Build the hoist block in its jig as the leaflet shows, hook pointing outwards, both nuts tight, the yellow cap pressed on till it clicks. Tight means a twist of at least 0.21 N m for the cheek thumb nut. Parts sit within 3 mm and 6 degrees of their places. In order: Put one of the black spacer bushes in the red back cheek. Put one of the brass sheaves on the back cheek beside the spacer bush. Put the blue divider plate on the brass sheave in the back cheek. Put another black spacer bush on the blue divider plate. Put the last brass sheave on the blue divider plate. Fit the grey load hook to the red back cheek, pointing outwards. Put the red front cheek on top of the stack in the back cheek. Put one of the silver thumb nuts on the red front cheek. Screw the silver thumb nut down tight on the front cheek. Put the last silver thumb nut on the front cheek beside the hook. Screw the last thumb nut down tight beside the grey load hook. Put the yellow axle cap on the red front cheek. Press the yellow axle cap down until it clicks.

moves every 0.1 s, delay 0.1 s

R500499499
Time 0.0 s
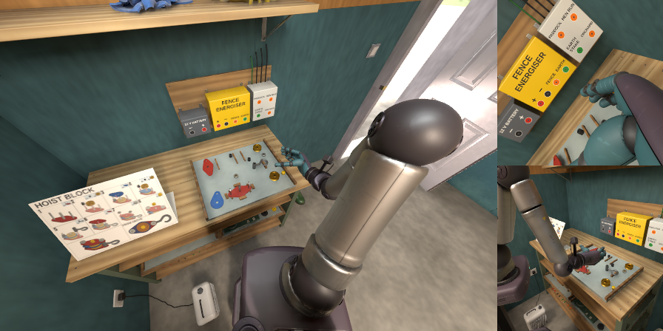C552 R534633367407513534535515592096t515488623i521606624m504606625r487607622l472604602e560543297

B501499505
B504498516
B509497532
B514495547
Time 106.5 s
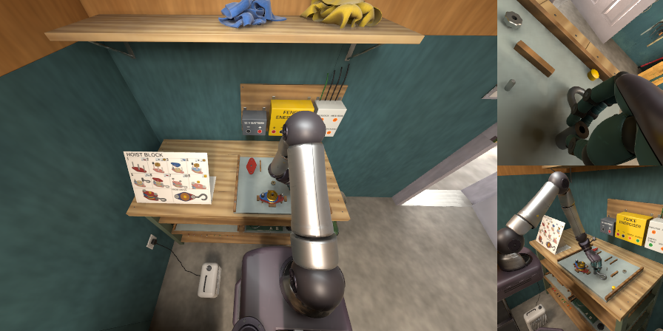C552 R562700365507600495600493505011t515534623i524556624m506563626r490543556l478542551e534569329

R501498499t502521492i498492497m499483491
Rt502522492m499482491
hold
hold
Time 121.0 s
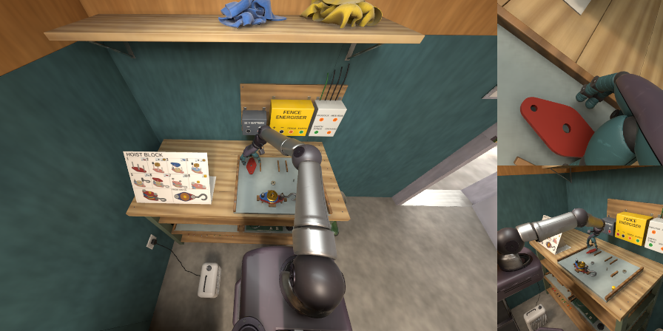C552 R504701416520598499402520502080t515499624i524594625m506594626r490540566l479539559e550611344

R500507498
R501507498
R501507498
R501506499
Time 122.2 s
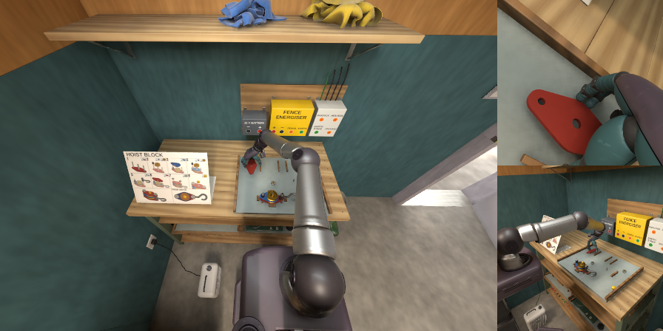C552 R506707416520598500402520502081t515499624i524595625m506595626r490540566l479539559e551614344

R508498499500500502500
R508498499501500504500
R508498498501500505500i500498500m500498499
R509498498501500507500m500497499
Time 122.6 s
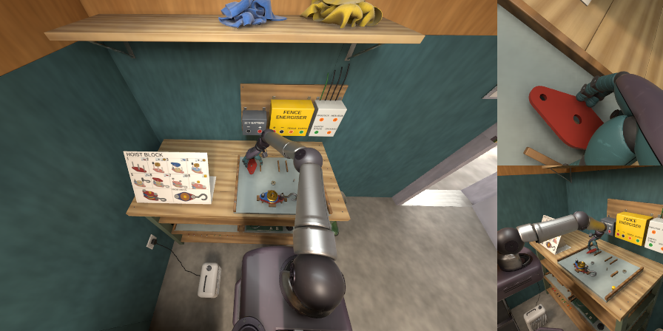C552 R508706416518598500402518502082t515499624i524595625m507597626r490540566l479539559e553614343

R510497499500500507500i500499500m500496499
R510498499500500508500
R510499499500500507500m500495500
R511500499500500507500m500494501
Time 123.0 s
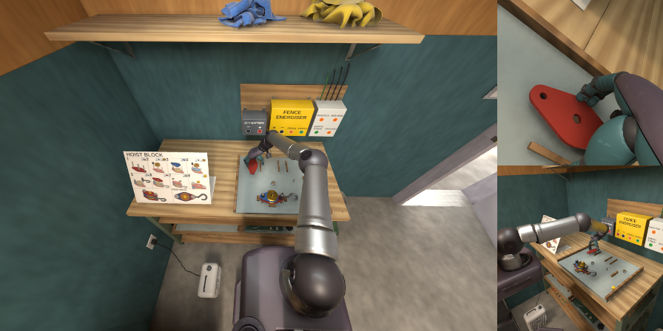C552 R510706416510599500401510502082t515499624i524595625m506598624r490540566l479539559e558616343

R511500499500500506500m500492501
R511500499500500505500m500490501
R508500499501500504500i499498501m500490500
R505500498500500503500m500492500
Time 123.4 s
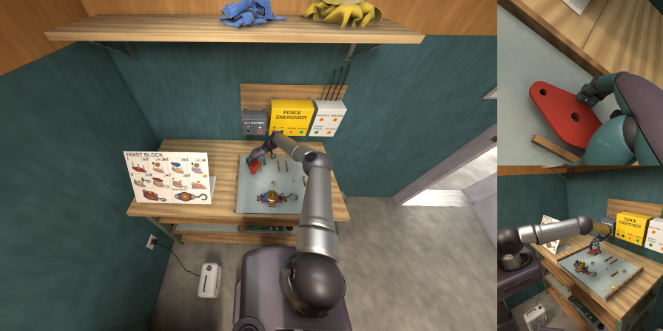C552 R512706416503600500400503502081t515499624i524594625m506596625r490540566l479539559e562618342

R504501498
Rm500493500
R502501499500500500500
Ri500501499m501495500
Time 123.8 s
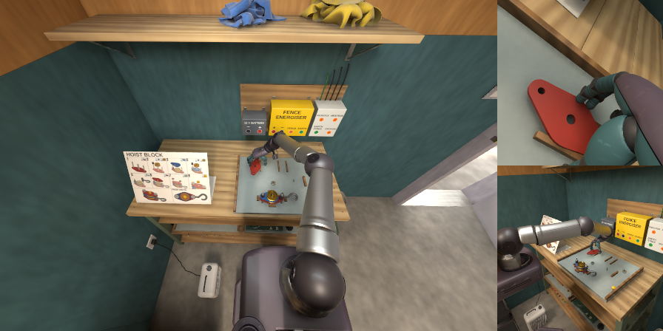C552 R513706416500600500400500502079t515499624i523592626m506593625r490540566l479539559e563619341

Ri500502499
R500501498i501503499m501498500
Rm500499500
Ri501502500m500501501
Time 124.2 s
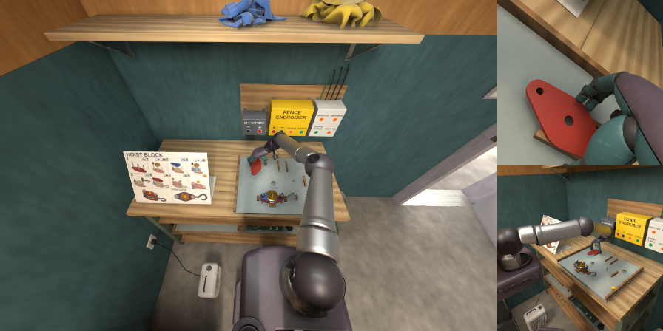C552 R514706416499600500400499502078t515499624i524594625m507590625r490540566l479539559e563619341

Rm500502501
R499500498m500503501
R496501498500500499500m500502500
R494501497500501499500i500499500m500502500
R494501495500504499500
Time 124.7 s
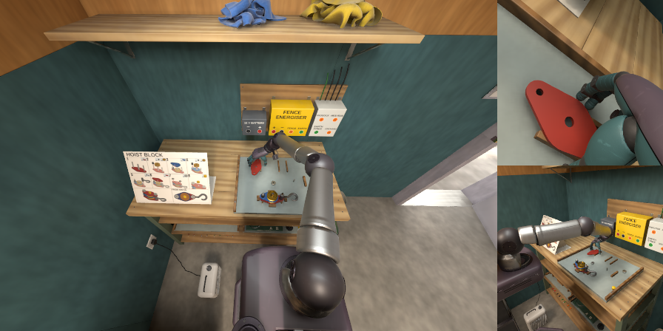C552 R513707416500600500400500502080t515499624i524596625m506593626r490540566l479539559e563619341

R495501494500507500500
R497502493500509500500
R498503494500508500500m500501499
hold
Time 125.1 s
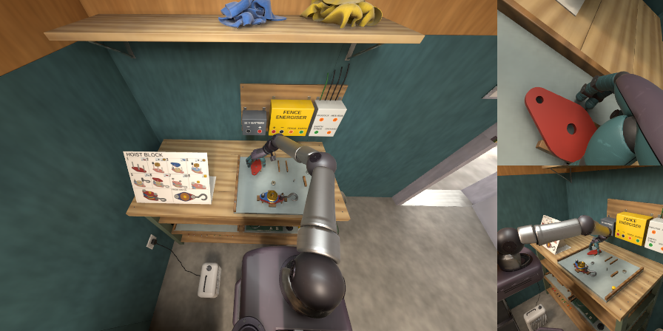C552 R511707415501600500400501508080t515499624i524595625m507594626r490540566l479539559e565617341

R500502497
hold
hold
hold
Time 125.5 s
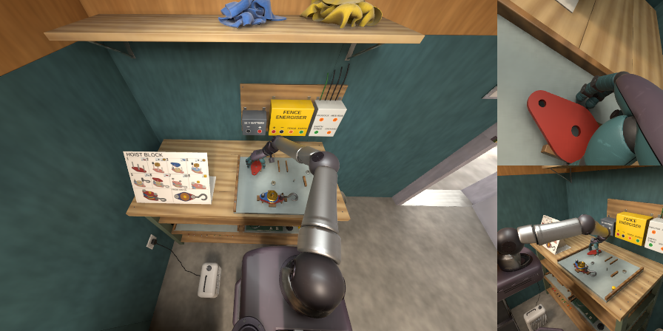C552 R511708414501600500401501513081t515499624i524595625m507595625r490540566l479539559e566616340

Rt500504500i500495500m500496500
Rt500512500i500487500m500488500
Rt500512500m500488500
Rt500505500i499498500m500498500
Rt501513500i499496501m500497500r500501498l500500498
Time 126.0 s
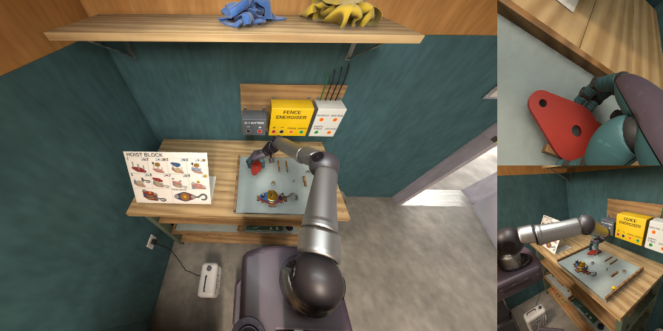C552 R511708414501600500401501513066t515506624i524586625m506586625r490540566l479539559e566616340

Rt501523498i499491500m500492499r500500497l501500497
R500498499t501526497i499487499m500489498r500500497
R501488498500501500500t501526497i499484499m499486498r500500497l501501497
R502475495500503500500m499485498r500500497
